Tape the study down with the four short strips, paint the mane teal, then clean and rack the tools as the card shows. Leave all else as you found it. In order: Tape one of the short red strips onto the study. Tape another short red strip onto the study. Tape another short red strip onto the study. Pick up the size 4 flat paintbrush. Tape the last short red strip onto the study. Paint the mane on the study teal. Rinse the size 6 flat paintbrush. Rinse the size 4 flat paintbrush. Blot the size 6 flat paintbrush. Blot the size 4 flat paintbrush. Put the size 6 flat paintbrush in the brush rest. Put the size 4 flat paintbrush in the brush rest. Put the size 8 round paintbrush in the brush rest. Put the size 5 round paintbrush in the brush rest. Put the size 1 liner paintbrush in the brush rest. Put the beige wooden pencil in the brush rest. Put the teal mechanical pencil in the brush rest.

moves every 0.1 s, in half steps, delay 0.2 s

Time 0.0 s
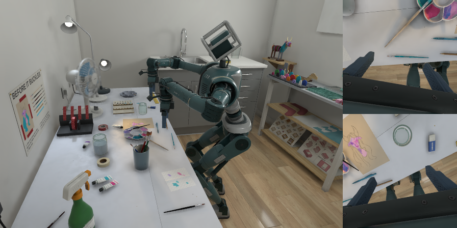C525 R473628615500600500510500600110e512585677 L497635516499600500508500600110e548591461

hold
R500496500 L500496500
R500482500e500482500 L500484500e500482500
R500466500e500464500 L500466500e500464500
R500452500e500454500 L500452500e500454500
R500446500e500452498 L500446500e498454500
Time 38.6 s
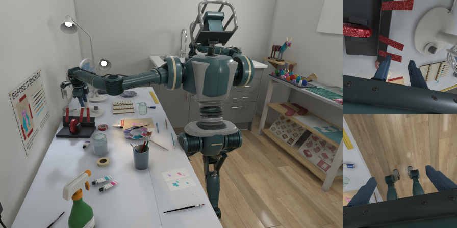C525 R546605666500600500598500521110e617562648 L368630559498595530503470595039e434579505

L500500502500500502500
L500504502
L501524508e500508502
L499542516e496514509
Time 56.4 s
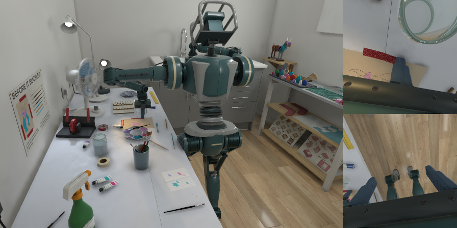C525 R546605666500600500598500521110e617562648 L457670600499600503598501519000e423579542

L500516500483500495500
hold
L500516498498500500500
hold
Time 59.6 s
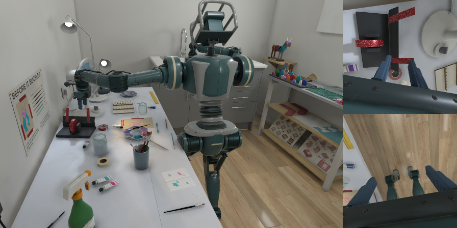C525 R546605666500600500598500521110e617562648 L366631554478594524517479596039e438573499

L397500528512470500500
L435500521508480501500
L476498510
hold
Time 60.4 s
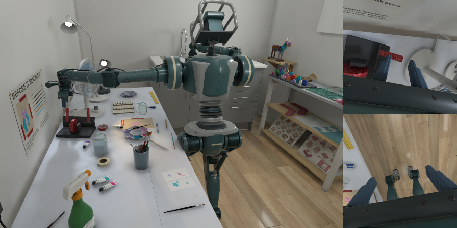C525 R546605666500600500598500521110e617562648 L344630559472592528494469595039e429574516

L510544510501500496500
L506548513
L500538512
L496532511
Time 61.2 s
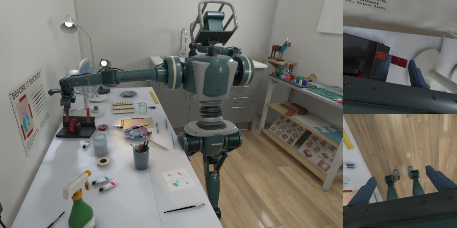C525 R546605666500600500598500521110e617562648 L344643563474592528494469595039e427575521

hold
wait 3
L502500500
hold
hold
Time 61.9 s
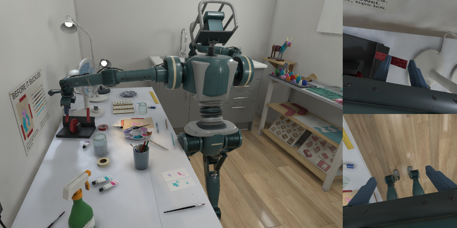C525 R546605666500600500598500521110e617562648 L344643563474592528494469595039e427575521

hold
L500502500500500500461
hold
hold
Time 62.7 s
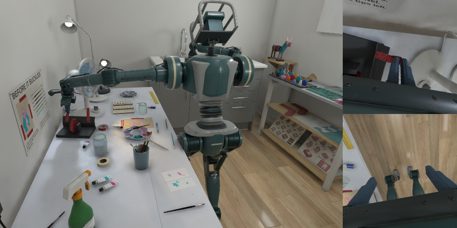C525 R546605666500600500598500521110e617562648 L344643563473592528494469595001e427575520

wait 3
L500496488
L498492475
L500490467
L500490469
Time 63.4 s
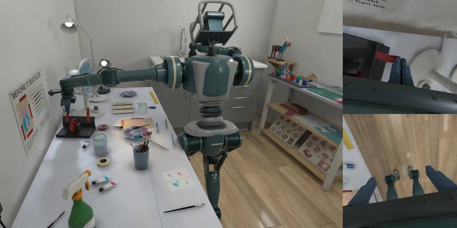C525 R546605666500600500598500521110e617562648 L344643561474592528494469595001e427575519

L500490469
L500490469e510508481
L502490470
L502490470
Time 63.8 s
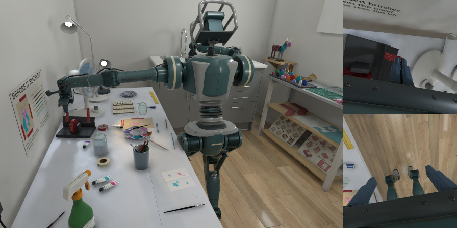C525 R546605666500600500598500521110e617562648 L344641555474592528494469595001e429575515

L499486471
L498480475
L498474479
L499466482
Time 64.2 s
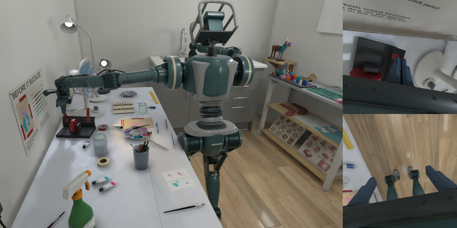C525 R546605666500600500598500521110e617562648 L344638549474592528494469595001e430576512

L497450485
L501440492500504500500
L528440503496512501500
L558446515491520504500
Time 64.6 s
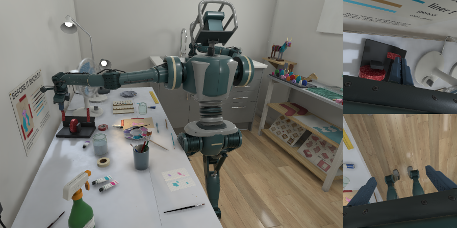C525 R546605666500600500598500521110e617562648 L344629545474592528494469595001e431574510

L583454524489528506500
L596460530489534506500
L602464531489538504500
L604464531489538504500
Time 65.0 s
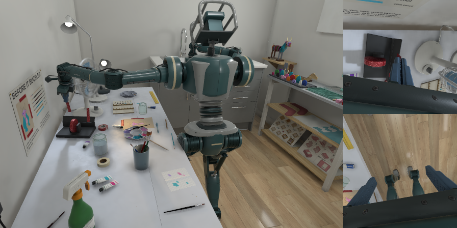C525 R546605666500600500598500521110e617562648 L357618549475593527510475596001e439571498

L604464531489538504500e533496463
L604464533491538504500
L604464533491538504500
L604464531489538504500
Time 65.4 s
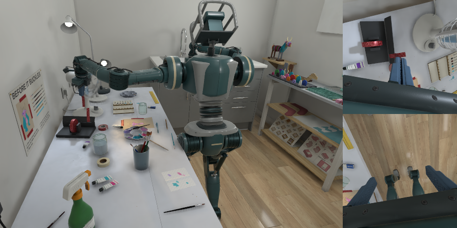C525 R546605666500600500598500521110e617562648 L378610556478594525537484592001e446569490

L604464531489540504500
L604464533491540502500e507500493
L604464533491538502500e500502500
L604464533491538502500e492498509
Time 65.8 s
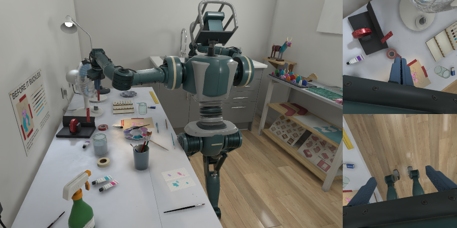C525 R546605666500600500598500521110e617562648 L400602563481595523561493579001e449567487

L604464533491540502500e485498516
L596468532491536502500
L561480521496524501500
hold
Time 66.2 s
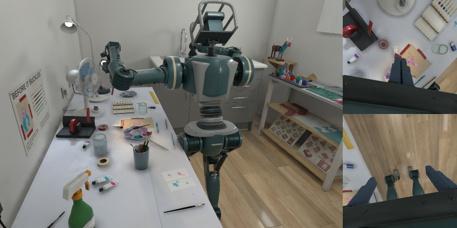C525 R546605666500600500598500521110e617562648 L421594570484596522580499560001e447567489

L504500503
hold
hold
hold
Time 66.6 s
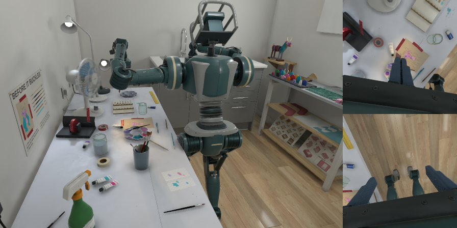C525 R546605666500600500598500521110e617562648 L427592572486597522584500554001e446567490

L500500500
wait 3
B500498500
B500493500
B500486500
B500479500
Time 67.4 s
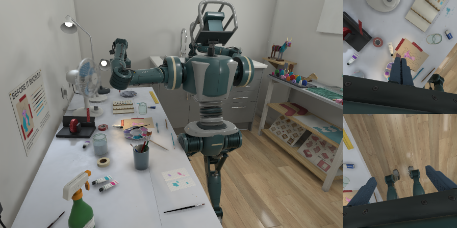C525 R546605666500600500598500521110e618562648 L427592572486597522584500554001e447567490

B500473500
B500468500
B500466500
B500466500
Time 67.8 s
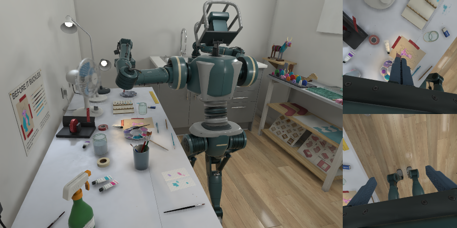C525 R555605668500600500598500521110e629562650 L436592574486597522584500554001e458567493

B500468500
B500471500
B500475500
B500481500
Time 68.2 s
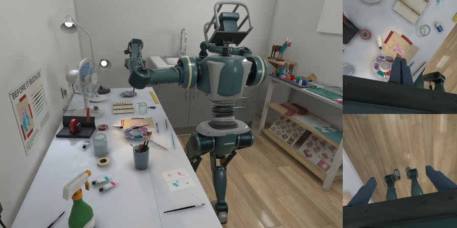C525 R569605672500600500598500521110e642562653 L450592577486597522584500554001e471567496

B500488500
B500496501
B502499509
B505500522
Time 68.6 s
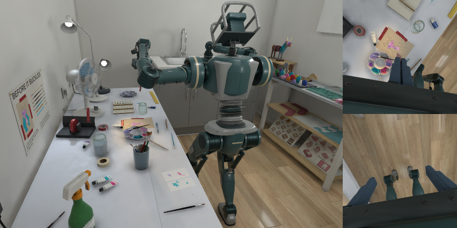C525 R577605673500600500598500521110e648562655 L457592579486597522584500554001e477567497

B508498537
B511497550
B514497561
B516497569
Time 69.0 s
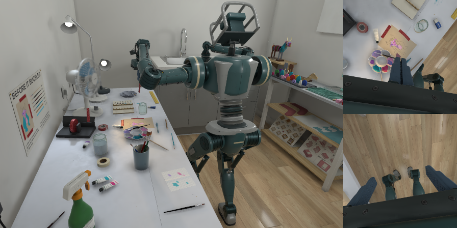C525 R567605674500600500596500529110e637562663 L455592571484597521580500560001e483567489

B516497573
B516496575
B516497573
B515497568
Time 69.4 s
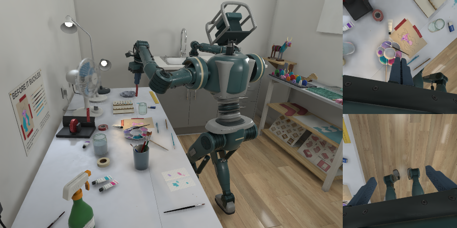C525 R542605674500600500588500548110e612562677 L454592550480597517566500575001e498567475

B513497559
B510497548
B507498535
B505499521
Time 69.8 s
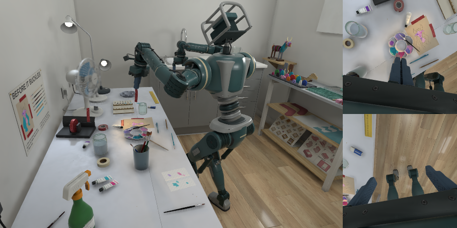C525 R520605669500600500577500564110e590562685 L457592530478597513550500586001e513567466

B502500510
B502499511
B504496524
B507493540
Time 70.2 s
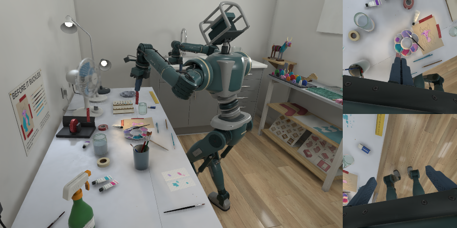C525 R513605667500600500573500568110e583562687 L458592525477597512545500589001e517567464

B509492553
B511491563
B512489571
B513489575
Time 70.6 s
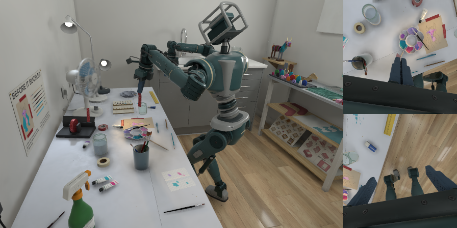C525 R502605661500600500564500577110e566562690 L465592513475597509534500594001e533567460

B513489575
B512489571
B511490565
B509492557
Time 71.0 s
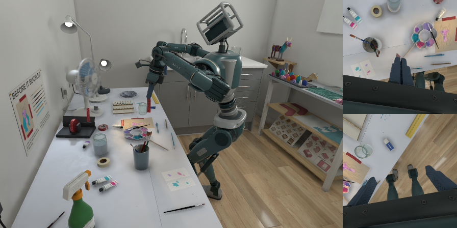C525 R483605648500600500546500589110e540562690 L479592495474597503513500599001e558567458

B507493545
L500500500499500498500 B505495531
B503497516
L500500500 B501499509
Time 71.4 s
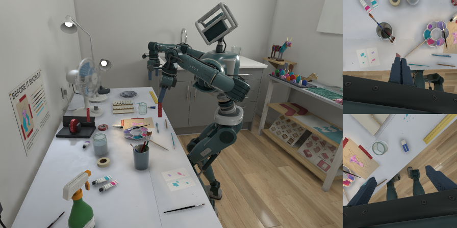C525 R472605636500600500532500595110e524562687 L492592485474597499497500600001e573567460

B501497515
B502494529
B503491544
B504488556
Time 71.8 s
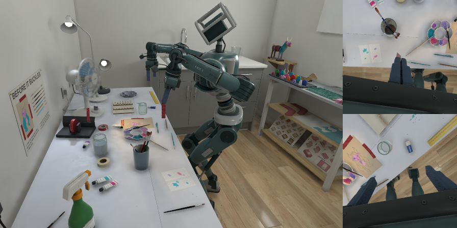C525 R470605632500600500528500596110e519562686 L496592482475597498493500600001e579566461

B504486565
B505485572
B505484575
B506484575
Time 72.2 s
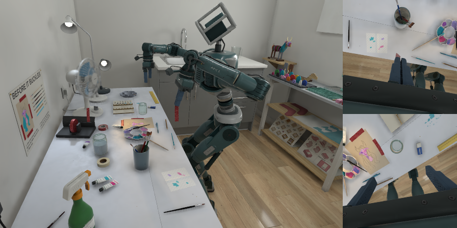C525 R463605618500600500511500599110e501562678 L515592475475597494476500597001e602566469

B505485571
B505487565
B504488555
B503491543
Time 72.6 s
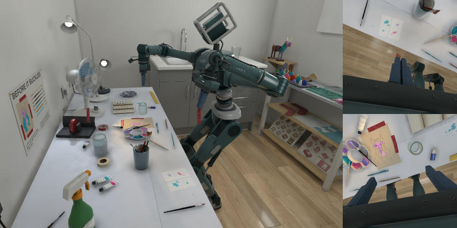C525 R459605599500600500489500599110e483562666 L540592470477597489456500590001e625566482

B501494529
B501497515
B506499504
B519500499
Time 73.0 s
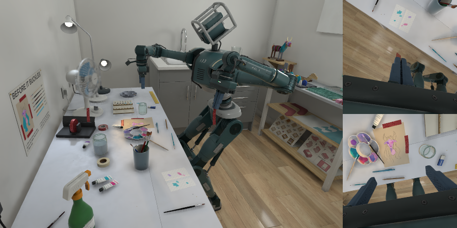C525 R458605588500600500478500598110e476562659 L553592470479597486446500584001e635567490

B532500499
B536500500
B527500500
hold
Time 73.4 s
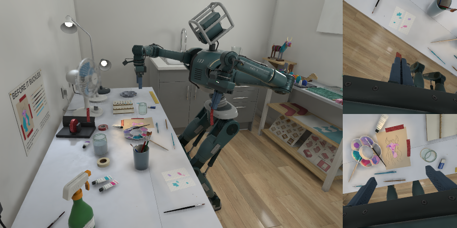C525 R449605586499600500478500598110e465562657 L545592468479597486445500584001e624566487

hold
hold
hold
hold
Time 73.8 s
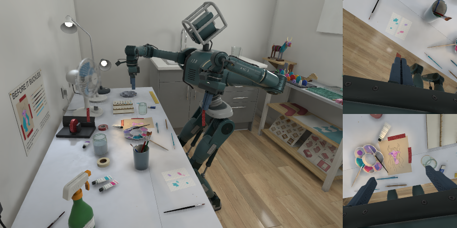C525 R445605585500600500478500598110e463562656 L540592466479597486445500584001e621566487

hold
hold
R500494500e500494500 L500494500e500494500
R500482500e500482500 L500482500e500482500
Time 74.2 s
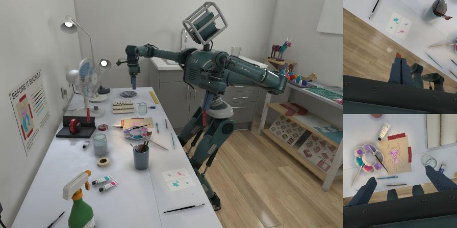C525 R445605585500600500478500598110e463562656 L540592466479597486445500584001e621566487

R500472500e500472500 L500472500e500470500
R500474500e500472500 L500474500e500472500
R500488500
hold
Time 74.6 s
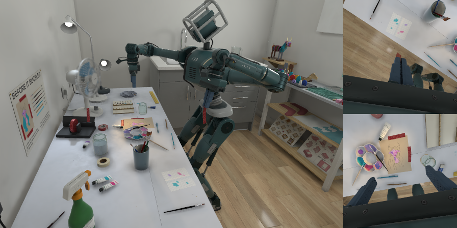C525 R445601585500600500478500598110e463557656 L540588466479597486445500584001e621562486

R500500500 L500500500
hold
hold
L470512521500502500500
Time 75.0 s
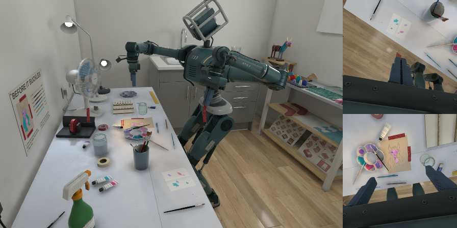C525 R445600585500600500478500598110e463557656 L540587466479597486445500584001e621561487

L439524543500506500500
L423530552500508502500
L425530553500508502500
L427530553500506502500
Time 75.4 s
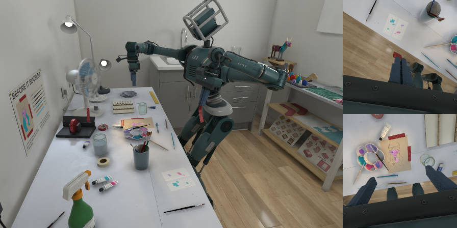C525 R445600585500600500478500598110e463557656 L532591472478597487448500585001e614560480

L425532553500506502500
L427532553500508502500
L430532556500508502500
L436532559500508502500
